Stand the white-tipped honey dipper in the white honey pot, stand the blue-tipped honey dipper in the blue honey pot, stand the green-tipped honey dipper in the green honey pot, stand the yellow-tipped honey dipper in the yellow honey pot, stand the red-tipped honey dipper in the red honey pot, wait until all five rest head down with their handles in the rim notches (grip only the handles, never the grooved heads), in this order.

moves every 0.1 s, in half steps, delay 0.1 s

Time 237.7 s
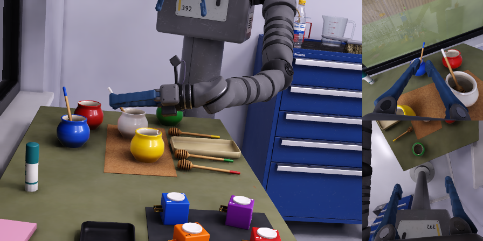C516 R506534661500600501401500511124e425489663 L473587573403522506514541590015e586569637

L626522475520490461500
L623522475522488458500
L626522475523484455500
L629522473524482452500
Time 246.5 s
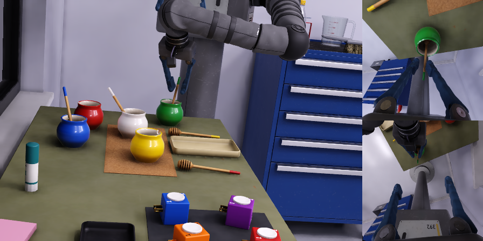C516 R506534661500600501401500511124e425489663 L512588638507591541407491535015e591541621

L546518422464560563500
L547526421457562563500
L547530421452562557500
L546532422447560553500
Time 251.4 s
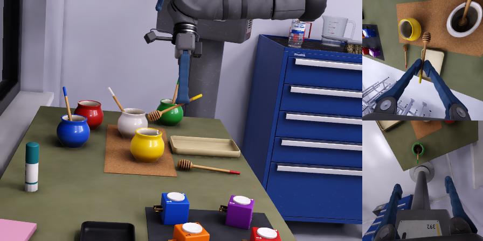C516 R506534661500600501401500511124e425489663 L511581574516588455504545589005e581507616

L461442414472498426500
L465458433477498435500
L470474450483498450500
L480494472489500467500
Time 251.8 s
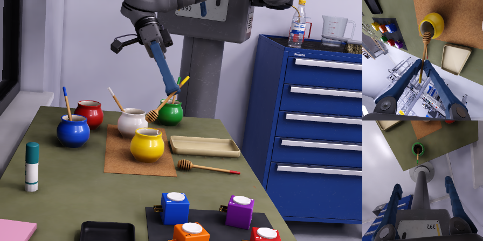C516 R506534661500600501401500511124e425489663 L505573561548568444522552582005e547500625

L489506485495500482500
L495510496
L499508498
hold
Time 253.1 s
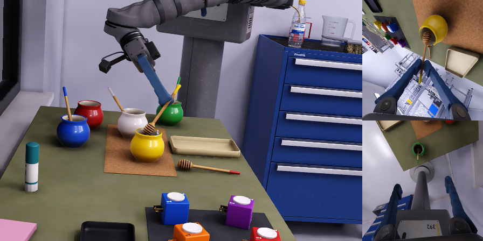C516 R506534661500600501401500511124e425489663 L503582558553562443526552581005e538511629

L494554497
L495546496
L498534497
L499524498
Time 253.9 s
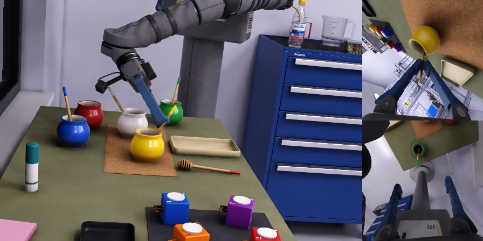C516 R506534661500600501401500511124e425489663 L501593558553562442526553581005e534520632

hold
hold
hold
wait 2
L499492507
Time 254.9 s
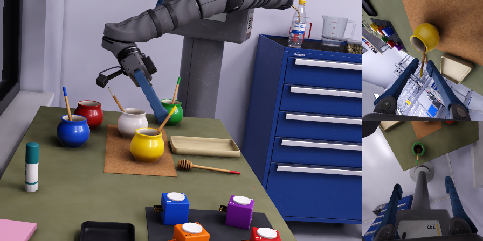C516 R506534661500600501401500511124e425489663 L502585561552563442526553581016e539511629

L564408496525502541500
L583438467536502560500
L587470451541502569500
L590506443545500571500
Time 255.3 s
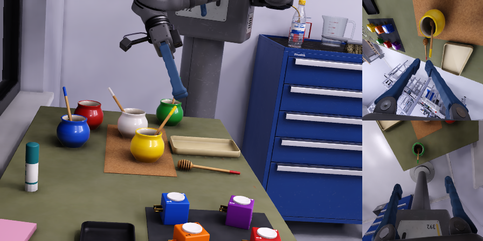C516 R506534661500600500401500511124e425489663 L514573558529584454513544589015e570499617

L589534439544500570500
L586556440544500567500
L579574444542500563500
L569590452540500560500
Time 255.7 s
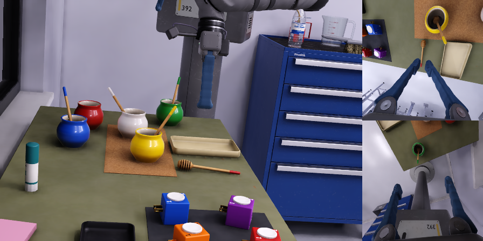C516 R506534661500600500401500511124e425489663 L528581549493598479500521598015e596511616

L560600460536500553500
L545600470528500542500
L529590479519500526500
L516566488510500513500
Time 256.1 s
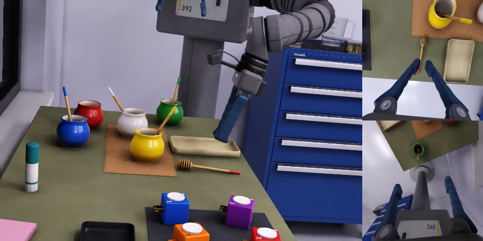C516 R506534661500600500401500511124e425489663 L536598543468595498497501600015e597525617

L506540494
L503518498
L500506500498498501500
L500502500
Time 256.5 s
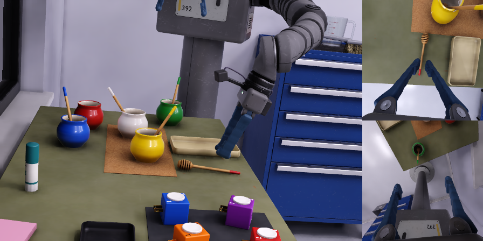C516 R506534661500600501401500511124e425489663 L537603542466594499497500600015e594528617

hold
hold
L502512499
L502522499
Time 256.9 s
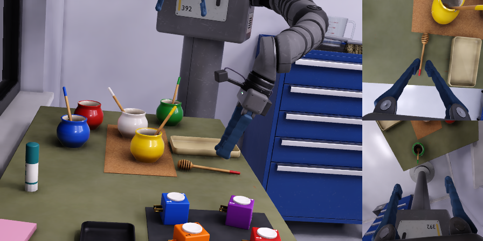C516 R506534661500600501401500511124e425489663 L537603542466594499496500600015e595528617

L501536497
L499540498
L499540498
L500536500
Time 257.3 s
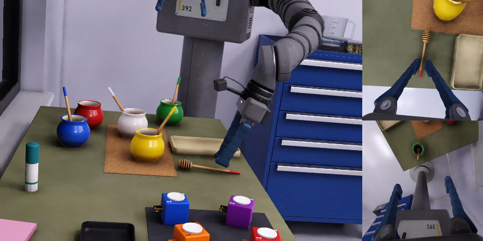C516 R506534661500600501401500511124e425489663 L537609542466594499497500600015e592531618

L500528500
L500520500
L502512499
hold
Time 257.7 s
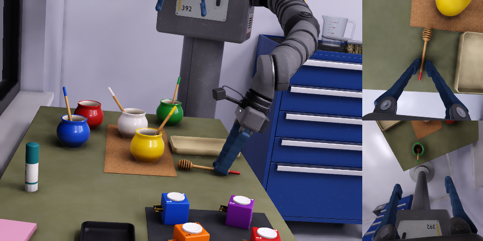C516 R506534661500600501401500511124e425489663 L537613542466594499496500600015e590533618

hold
L502506499500500500493
hold
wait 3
L501504502500500500497
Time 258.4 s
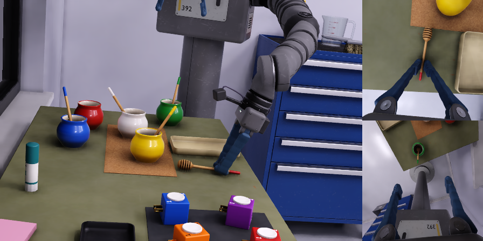C516 R506534661500600501401500511124e425489663 L537613542465594499496500600006e590533618

hold
hold
hold
hold
L501494502
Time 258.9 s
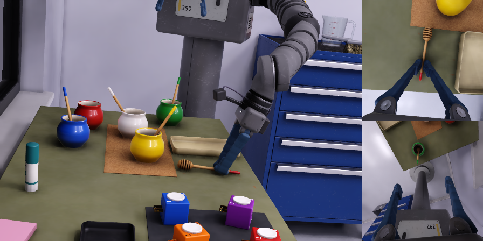C516 R506534661500600501401500511124e425489663 L537613542465594499496500600005e590533618

L499478503
L493442504
L484408509500502500500
L469382518500504500500
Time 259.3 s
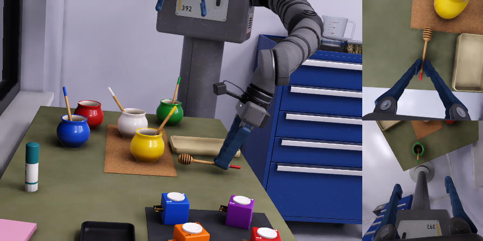C516 R506534661500600501401500511124e425489663 L536605542466594498497500600005e594529618

L452374529497510499500
L433380540489522501500
L418394550480536502500
L410414557474550503500
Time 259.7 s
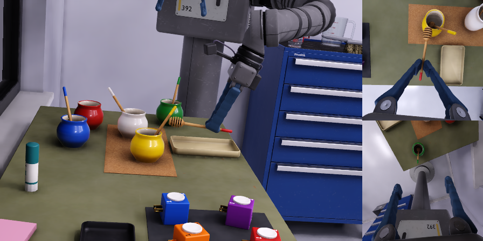C516 R506534661500600501401500511124e425489663 L526585548465594497508506600005e600519617

L404430558467562502500e503478498
L403444556463568503500
L403454556460572502500
L403462556459572500500
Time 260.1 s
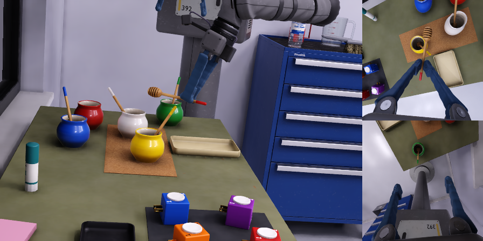C516 R506534661500600501401500511124e425489663 L510574558462592490544527586005e600515617

L402468559458572498500
L401474560457572497500
L401478560457572497500
L398480559456570495500
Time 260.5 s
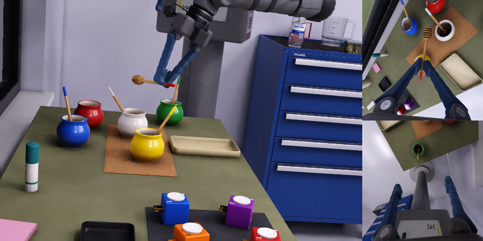C516 R506534661500600501401500511124e425489663 L493569569458589484575544550005e595513616

L398482559456568495500
L398486559454568491500
L401488560453568490500
L401490560452568488500
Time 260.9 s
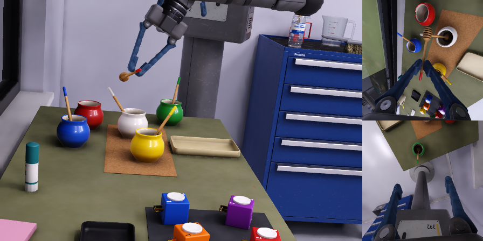C516 R506534661500600501401500511124e425489663 L475566579455586478588547503005e585509615

L402494559452568488500
L405496555449568487500
L408498554448568485500
L412502552446568482500
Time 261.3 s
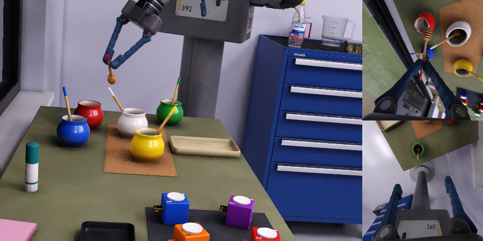C516 R506534661500600501401500511124e425489663 L459566589451583472583534455005e573506616

L415504550445568480500e426480516
L419510548445566480500
L424514545448562481500
L435524539454552482500
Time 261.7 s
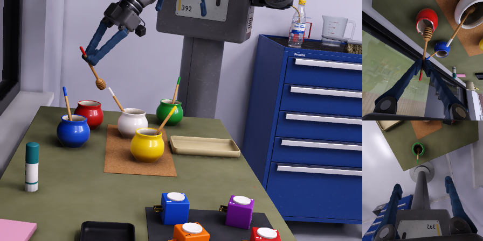C516 R506534661500600501401500511124e425489663 L444567597448578466559504419005e561502619

L447530532464538486500
L466528521477524492500
L483520510
L495512503
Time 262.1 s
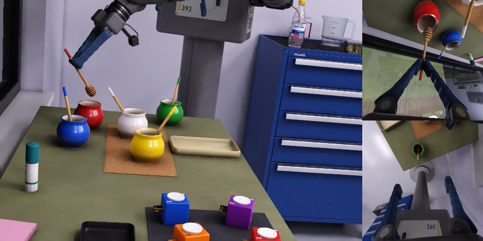C516 R506534661500600501401500511124e425489663 L437572602447576462543486411005e553502622

hold
L500502500500500500500
hold
hold
L503512501
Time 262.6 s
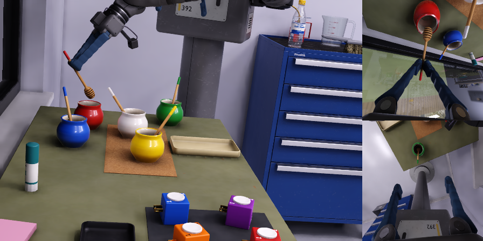C516 R506534661500600501401500511124e425489663 L437572602446576462543486411005e553503622

L503524501499500498500
L504544503
L504556503
L504564503
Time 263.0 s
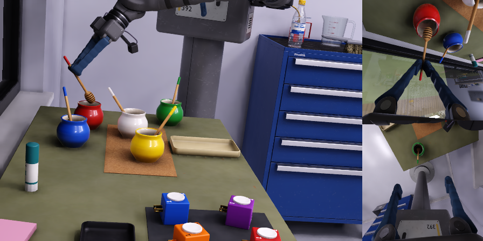C516 R506534661500600501401500511124e425489663 L438578602447576462543485411005e552506622

L503562501
L504556503
L503546501502500499500
L503534501
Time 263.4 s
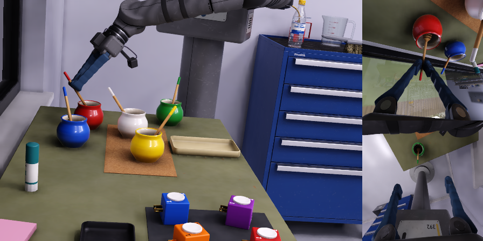C516 R506534661500600501401500511124e425489663 L438588602447576462543485411005e552512622

L502524499
L503516501
L501508502500500500518
L500504500
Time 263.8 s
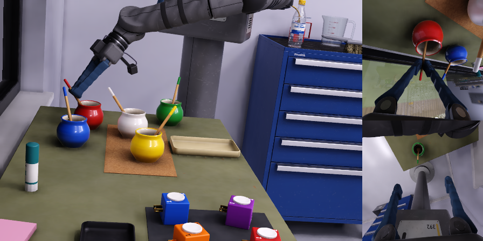C516 R506534661500600501401500511124e425489663 L439592602447576462543486411005e551514622

L500502500
Le502508499
hold
hold
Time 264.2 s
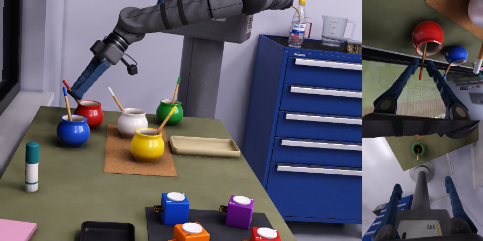C516 R506534661500600501401500511124e425489663 L439592602447576463543486411024e552515622

hold
hold
L501490502
L505474504500500500536
L517440506
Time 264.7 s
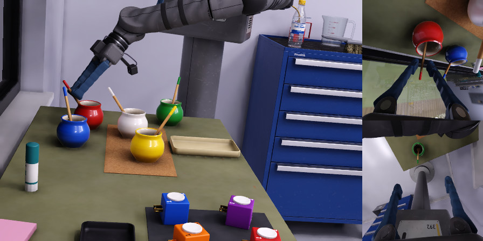C516 R506534661500600501401500511124e425489663 L439590602447576462543486411024e552514622

L533410506
L558390497
L575388490
L579402486
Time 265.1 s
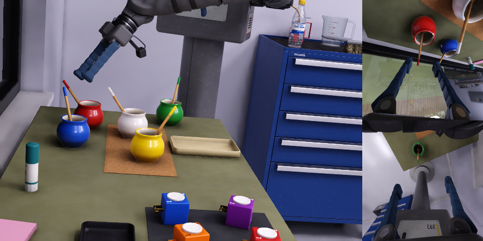C516 R506534661500600501401500511124e425489663 L447574602447576462543485411060e561501619

L567420488
L545448491
L527470494
L512488498
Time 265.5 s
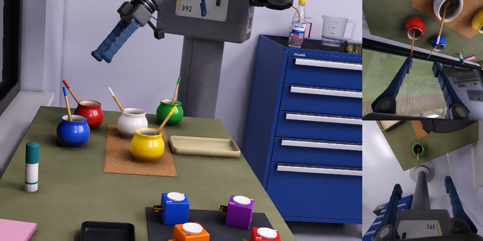C516 R506534661500600501401500511124e425489663 L456563601447576462543486411060e571493618

hold
hold
hold
hold
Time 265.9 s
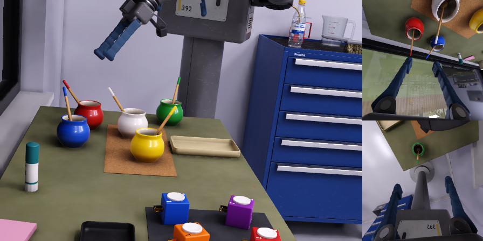C516 R506534661500600501401500511124e425489663 L457562601447576462543486411060e572493618

hold
hold
hold
hold
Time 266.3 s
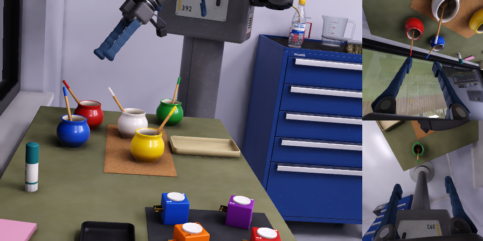C516 R506534661500600501401500511124e425489663 L457562601447576462543486411060e572493618

hold
hold
hold
hold
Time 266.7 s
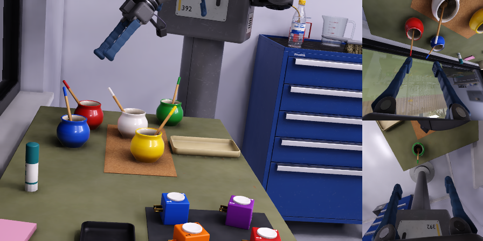C516 R506534661500600501401500511124e425489663 L457562601447576462543486411060e572493618

hold
hold
hold
hold
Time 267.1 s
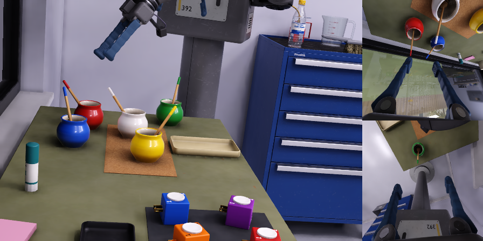C516 R506534661500600501401500511124e425489663 L457562601447576462543486411060e572493618

done
